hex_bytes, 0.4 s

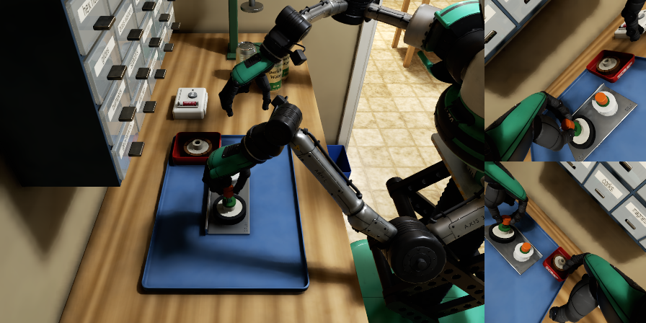R 9 546 787, -1 100 0, -98 -1 -21, 75, tips 15 2 124, 24 91 125, 6 92 125, -10 40 66, -21 39 60. L -32 588 556, -1 100 0, 98 1 -21, 15, tips 16 -31 124, 24 -59 125, 6 -61 125, -10 -43 56, -22 -42 51. Base. Camera 681, 0 68 73, 100 1 0

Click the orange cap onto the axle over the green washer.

8008008008008008003808008008008008008008008008008008008008008008007F9800872800800800FF0800800800800800800800800800800800800800800800800800800
